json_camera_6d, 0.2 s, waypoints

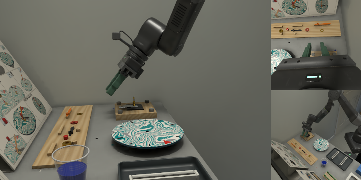R -78 -1 817, -61 79 8, -16 -22 96, 32. Camera 275, -3 -97 -23
{"arm": {"position": [-0.078, -0.001, 0.817], "rotation": [-0.775, -0.577, -0.256, -0.158, -0.216, 0.964], "gripper": 0.032}}

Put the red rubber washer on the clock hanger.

{"arm": {"position": [-0.127, 0.007, 0.788], "rotation": [-0.770, -0.583, -0.261, -0.164, -0.214, 0.963], "gripper": 0.032}}
